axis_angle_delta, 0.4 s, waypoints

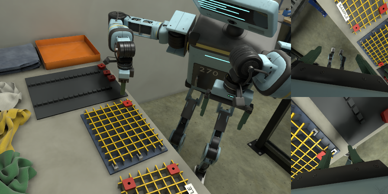R 354 -399 79, 2 -1 -100, -88 -47 -1, 52. L 540 59 257, 0 0 -100, 0 -100 0, 110. Base. Camera 1146 19 730, -74 -28 -61, -42 90 10

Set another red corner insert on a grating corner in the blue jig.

right position: -4.7 -5.3 0.0; rotation: 0.02 0.01 -1.00 25.1
left position: 0.0 0.0 0.0
